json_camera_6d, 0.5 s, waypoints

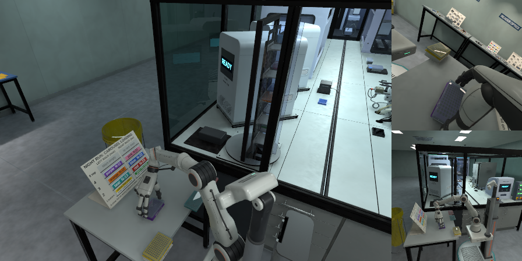R -249 425 1322, 5 89 45, -43 42 -80, 127, tips 22 -7 177, 34 140 178, 9 141 178, -14 59 84, -31 57 76. Base. Camera 1094, -1 -85 -53
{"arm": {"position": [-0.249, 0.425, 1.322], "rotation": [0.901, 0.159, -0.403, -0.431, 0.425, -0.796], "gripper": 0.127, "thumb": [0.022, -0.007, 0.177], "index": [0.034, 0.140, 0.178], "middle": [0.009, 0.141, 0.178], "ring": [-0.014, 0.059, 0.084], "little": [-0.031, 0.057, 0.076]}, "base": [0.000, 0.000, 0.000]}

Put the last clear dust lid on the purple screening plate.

{"arm": {"position": [-0.246, 0.430, 1.316], "rotation": [0.902, 0.172, -0.396, -0.430, 0.437, -0.790], "gripper": 0.111, "thumb": [0.022, -0.002, 0.178], "index": [0.034, 0.136, 0.179], "middle": [0.009, 0.139, 0.178], "ring": [-0.015, 0.060, 0.084], "little": [-0.030, 0.057, 0.076]}, "base": [0.000, 0.000, 0.000]}
